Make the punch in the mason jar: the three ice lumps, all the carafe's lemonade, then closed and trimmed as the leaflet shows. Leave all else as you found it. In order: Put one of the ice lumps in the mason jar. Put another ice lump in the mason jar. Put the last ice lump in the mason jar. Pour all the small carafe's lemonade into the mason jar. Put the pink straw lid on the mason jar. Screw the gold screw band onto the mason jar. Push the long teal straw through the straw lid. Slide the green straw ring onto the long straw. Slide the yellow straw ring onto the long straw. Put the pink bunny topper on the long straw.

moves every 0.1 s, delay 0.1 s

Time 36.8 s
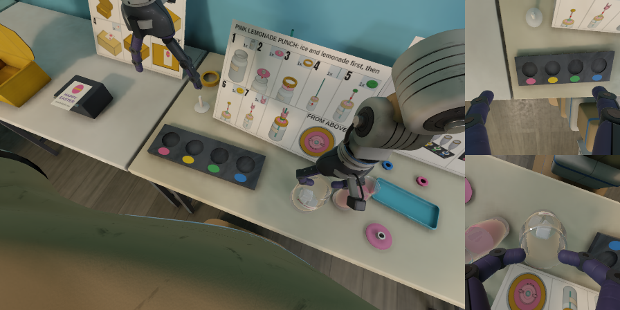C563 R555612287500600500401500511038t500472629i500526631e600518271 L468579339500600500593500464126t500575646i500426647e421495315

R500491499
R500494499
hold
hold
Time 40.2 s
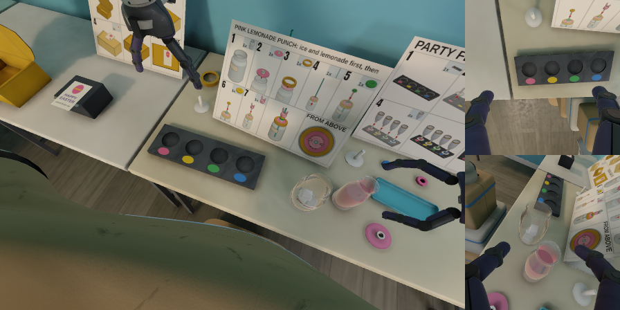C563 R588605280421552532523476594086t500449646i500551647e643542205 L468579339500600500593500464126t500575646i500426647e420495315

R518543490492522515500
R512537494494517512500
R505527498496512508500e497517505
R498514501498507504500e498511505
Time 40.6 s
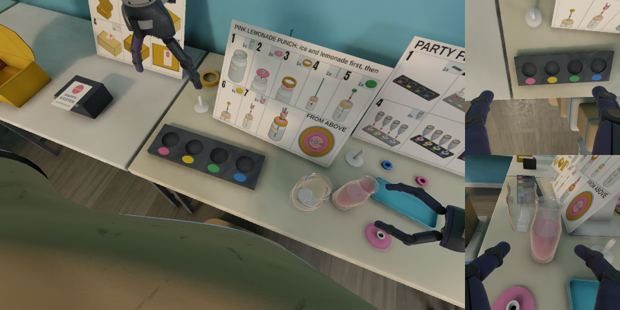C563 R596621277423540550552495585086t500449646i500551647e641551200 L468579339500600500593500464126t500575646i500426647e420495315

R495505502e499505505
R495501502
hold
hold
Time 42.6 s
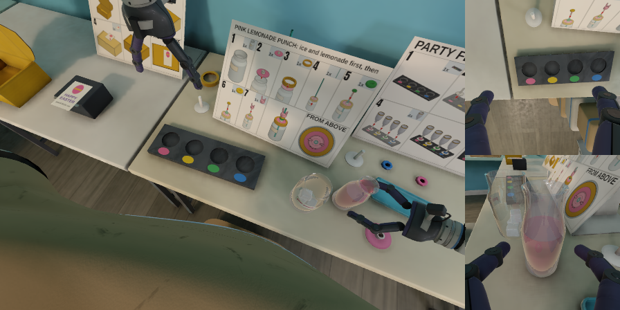C563 R587631285425537555559500581086t500449646i500551647e639558207 L468579339500600500593500464126t500575646i500426647e420495315

R491501505
R494500503
hold
hold
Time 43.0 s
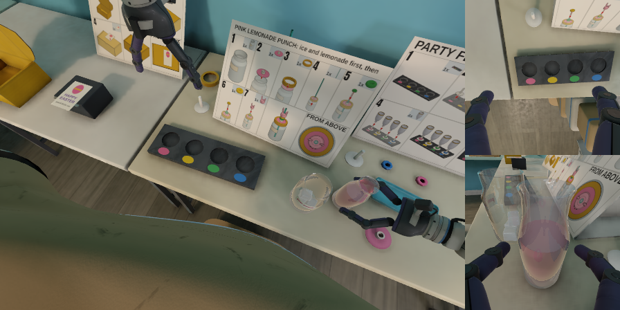C563 R584632287425537555559500581086t500449646i500551647e639560210 L468579339500600500593500464126t500575646i500426647e420495315

hold
Rt500506500i500496500
hold
Ri500496500
Ri500495500
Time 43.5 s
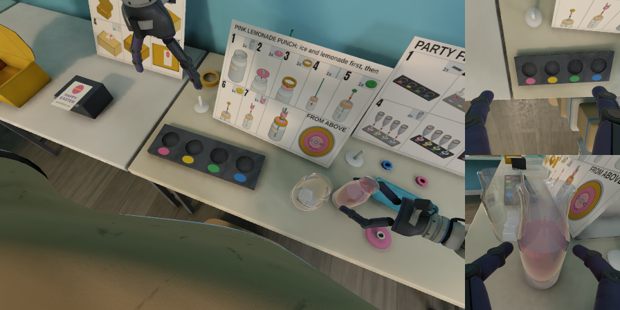C563 R584632287425537555559500581078t500454646i500548647e639560210 L468579339500600500593500464126t500575646i500426647e420495315

Ri500495500
Rt500496500i500495500
Ri500495500
Ri500495500
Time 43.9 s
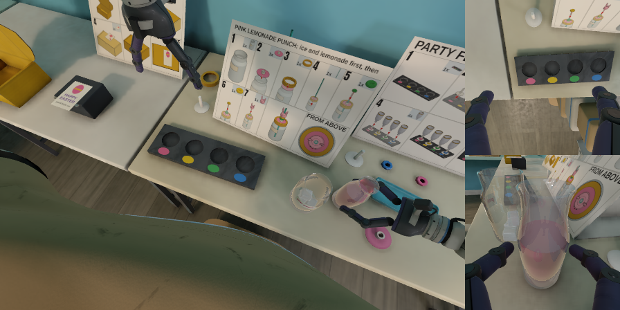C563 R584632287425537555559500581073t500453646i500543647e639560210 L468579339500600500593500464126t500575646i500426647e420495315

Ri500495500
Ri500495500
Ri500495500
Ri500495500
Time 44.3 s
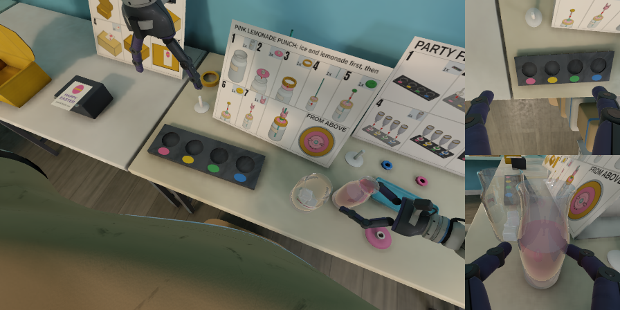C563 R584632287425537555559500581070t500451646i500537647e639560210 L468579339500600500593500464126t500575646i500426647e420495315

Ri500495500
Rt500505500i500495499
Rt500516499i500481495
Rt500528496i500466488
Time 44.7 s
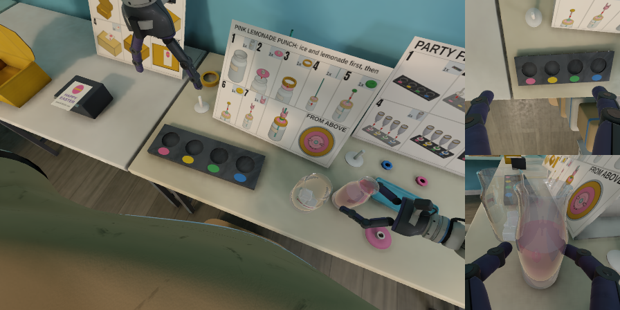C563 R584632287425537555559500580063t500453646i500533647e639560210 L468579339500600500593500464126t500575646i500426647e420495315

Rt500531493i500458481
Rt500528493i500462483
Rt500533491i500457480
hold
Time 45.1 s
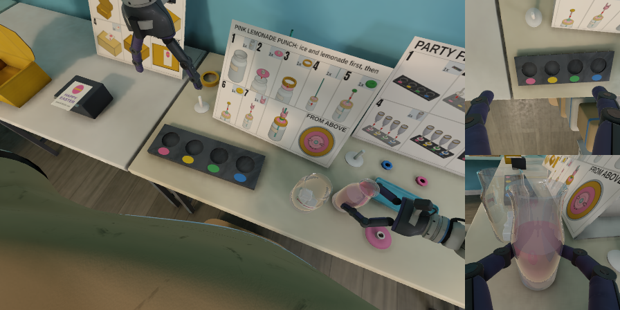C563 R584632287425538555559500581050t500461645i500527645e639560210 L468579339500600500593500464126t500575646i500426647e420495315

hold
R499497500i500456479
R499495500
R499490499
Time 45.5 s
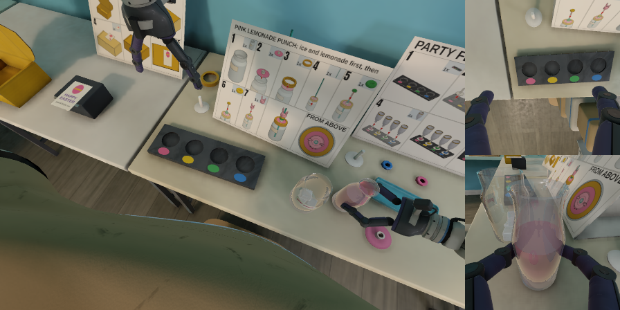C563 R584632287425538555559500581049t500462645i500528645e639560210 L468579339500600500593500464126t500575646i500426647e420495315

R499486499
R499482499
R500480500501500499500
R501479502503502497500
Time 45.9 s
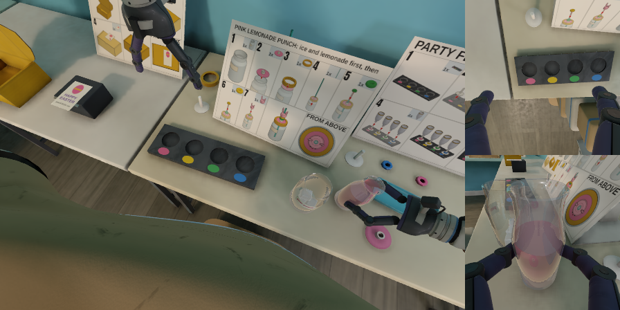C563 R584627287426538555559500580049t500462645i500528645e639557208 L468579339500600500593500464126t500575646i500426647e420495315

R502479505507505494500
R503478509511509490500
R504478511514512487500
R504479511515512486500
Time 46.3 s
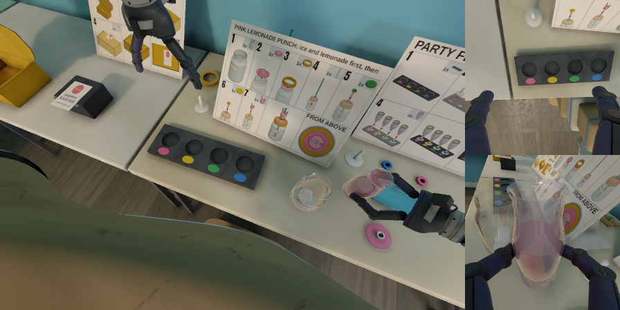C563 R585618290436538566566484574049t500462645i500528645e641553203 L468579339500600500593500464126t500575646i500426647e420495315

R504483510514511487500
R503489508511509490500
R502494505507506493500
R500497502
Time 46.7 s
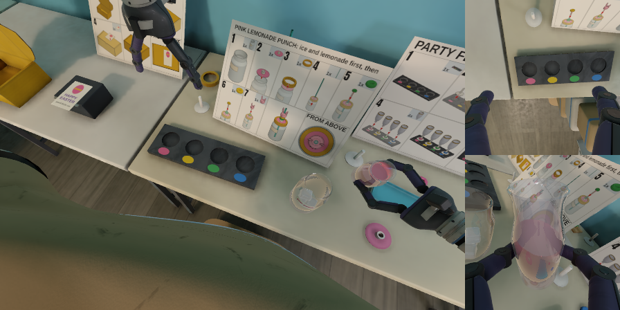C563 R588613295453535581571460558049t500462645i500528646e640552199 L468579339500600500593500464126t500575646i500426647e420495315

hold
R499498499501500500500
R499498499
hold
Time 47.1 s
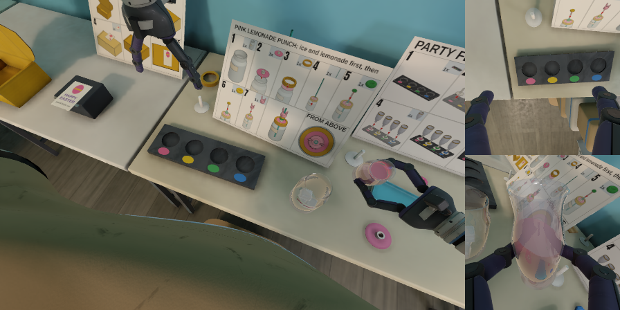C563 R588613295454534582571458557049t500462645i500528646e640553199 L468579339500600500593500464126t500575646i500426647e420495315

hold
R497498501501500498500
R494498503503500495500
R488497507507500491500e499508512
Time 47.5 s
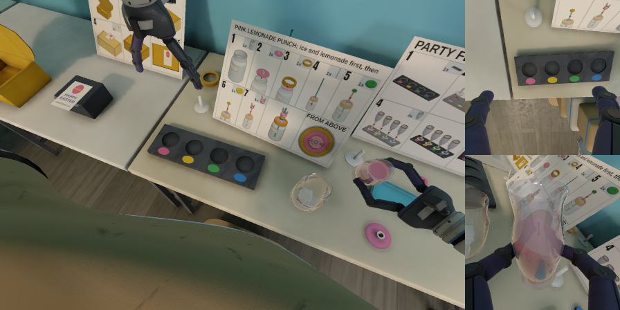C563 R587613296455534583570456556049t500462645i500528646e640553199 L468579339500600500593500464126t500575646i500426647e420495315

R484497510510500487500
R481497512513500484500
R479497510514500483500
R481496507513500484500
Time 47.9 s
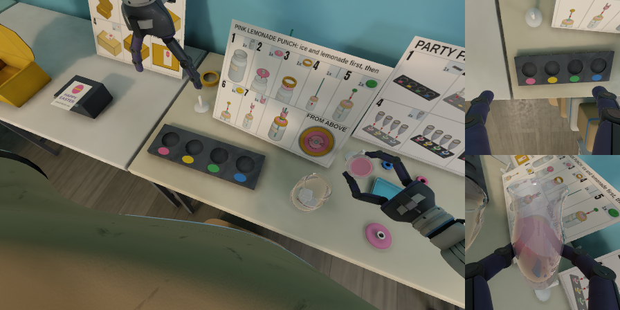C563 R581612300461529588559435548049t500462645i500528646e639558204 L468579339500600500593500464126t500575646i500426647e420495315

R484496505512500486500
R488497502510500488500
R492497500508500490500
R495497498506500492500
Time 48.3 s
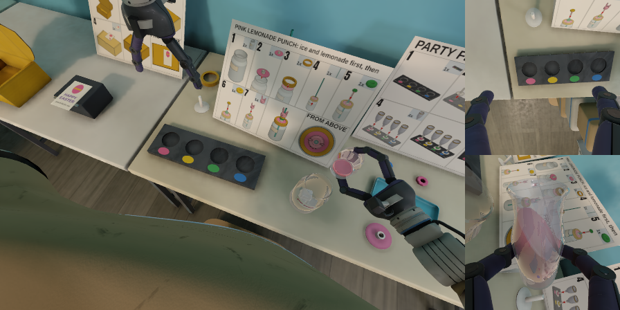C563 R576611302466521592544418536049t500462645i500527646e636567208 L468579339500600500593500464126t500575646i500426647e420495315

R497497498505500494500t500533490
R497497497505500494500
R497496498505500494500
R497496498505500494500
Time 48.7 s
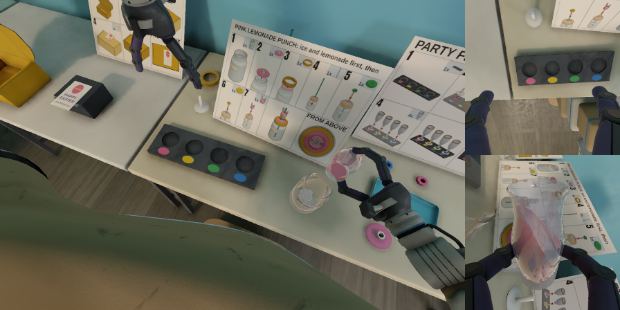C563 R574611302468517593536411529049t500462645i500527646e634570208 L468579339500600500593500464126t500575646i500426647e420495315

R498496498505500494500
R499496498505500494500
R499495499505500494500
R499495499505500494500
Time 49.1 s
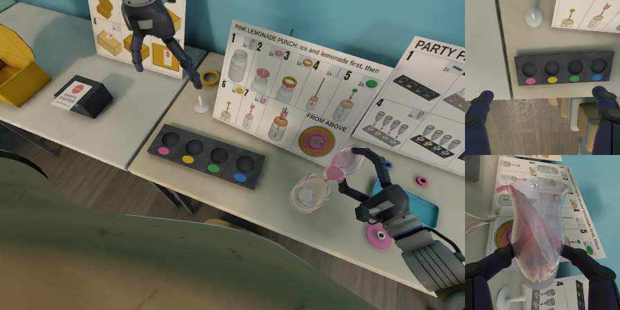C563 R574609302469514594528407523049t500462645i500527646e633571208 L468579339500600500593500464126t500575646i500426647e420495315

R499495499505500494500
R498495499505500494500e498502505
R498495499505500494500
R498495499505500494500
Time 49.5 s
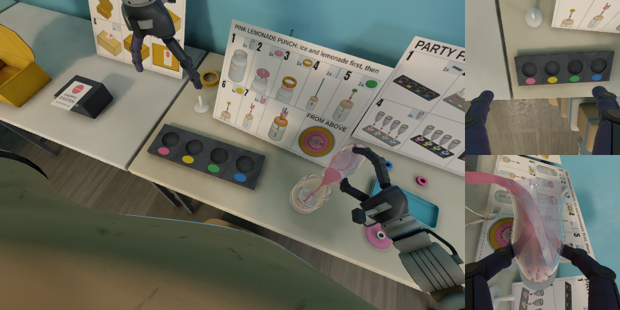C563 R574608302470509595519403516049t500462645i500527646e633573209 L468579339500600500593500464126t500575646i500426647e420495315

R498495498505500494500
R499495498505500494500
R499495498505500493500
R498495498505500494500
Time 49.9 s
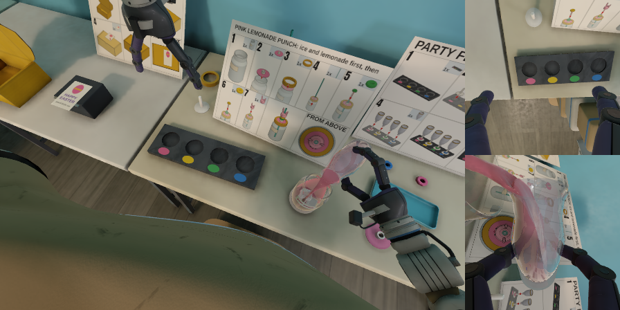C563 R573607301471505596511401508049t500462645i500527646e632574209 L468579339500600500593500464126t500575646i500426647e420495315

R498495499505500494500
R498494499505500493500
R498493498506500493500
R497493497506500493500
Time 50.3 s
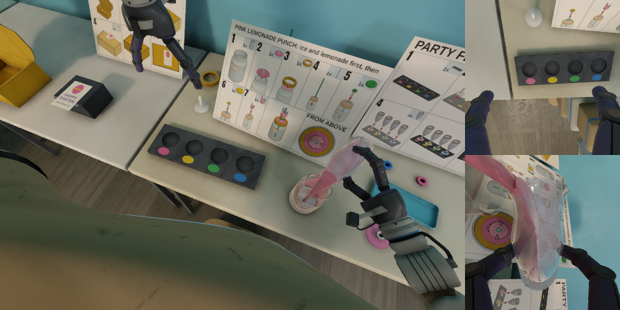C563 R573605301471501596501400501049t500462645i500527646e631575209 L468579339500600500593500464126t500575646i500426647e420495315

R497493497507500492500
R496492496507500491500
R496492496507500491500
R495492496507500491500
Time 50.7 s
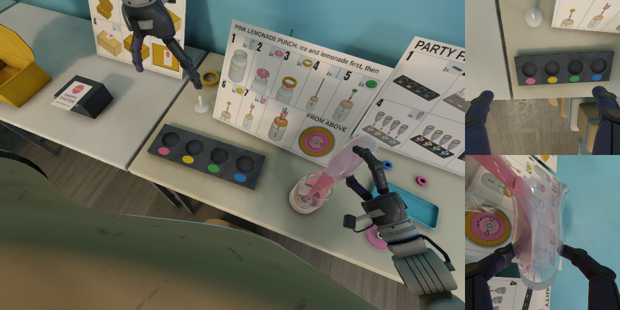C563 R572602300471495596489401491049t500462645i500528646e630576209 L468579339500600500593500464126t500575646i500426647e420495315

R495492496508500491500
R495492496508500490500
R495492495508500489500
R494493495509500490500
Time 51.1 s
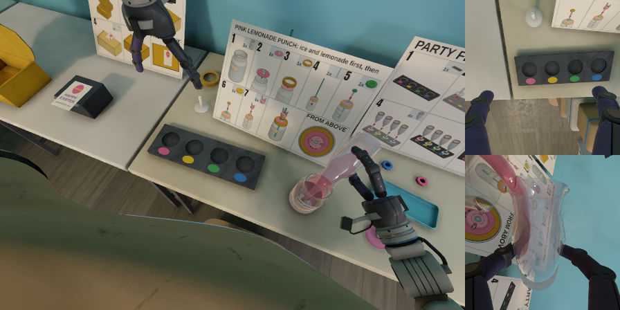C563 R570599299470488595475405480049t500462645i500528646e629578209 L468579339500600500593500464126t500575646i500426647e420495315

R493493495509500490500e498504505
R494493495508500490500e499502505
R494493495508500490500
R496494496507500492500
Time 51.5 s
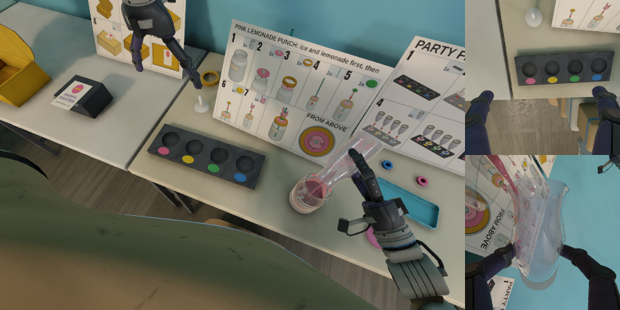C563 R567596297467481593461413469049t500462645i500528646e629579210 L468579339500600500593500464126t500575646i500426647e420495315

R496495497504500495500
R498496498502500497500
hold
hold
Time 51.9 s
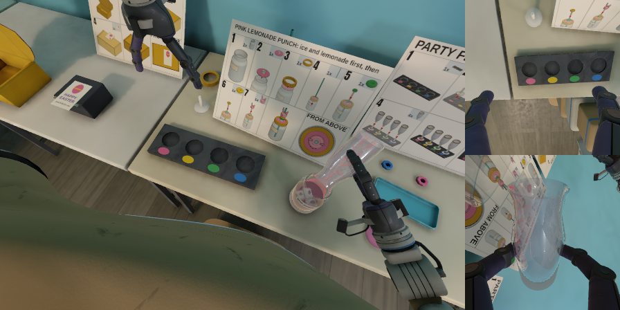C563 R566595296466479592455418464049t500462645i500528646e628579210 L468579339500600500593500464126t500575646i500426647e420495315

R499499499
hold
hold
hold
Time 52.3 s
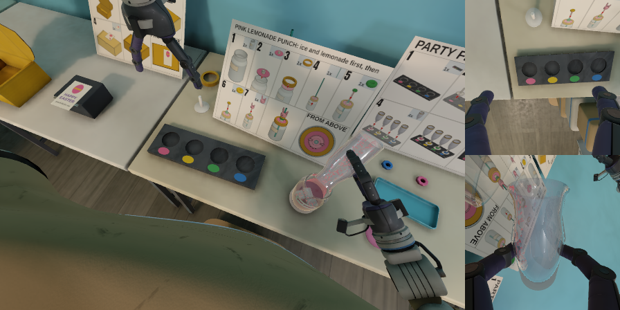C563 R566595296466479592455418464049t500462645i500528646e628579210 L468579339500600500593500464126t500575646i500426647e420495315

R500499499
hold
hold
hold
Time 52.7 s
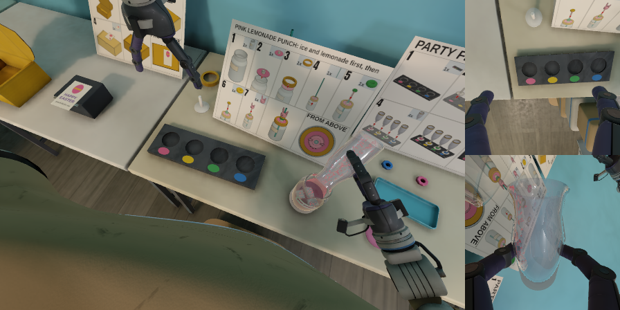C563 R566595296466479592455418464049t500462645i500528646e628579210 L468579339500600500593500464126t500575646i500426647e420495315

hold
hold
hold
hold
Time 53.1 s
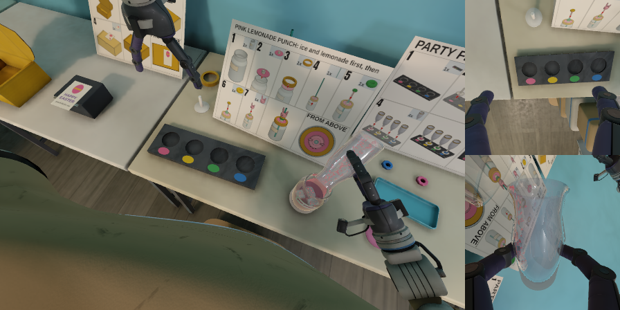C563 R566595296466479592455418464049t500462645i500528646e628579210 L468579339500600500593500464126t500575646i500426647e420495315

hold
hold
hold
R501500500498500502500
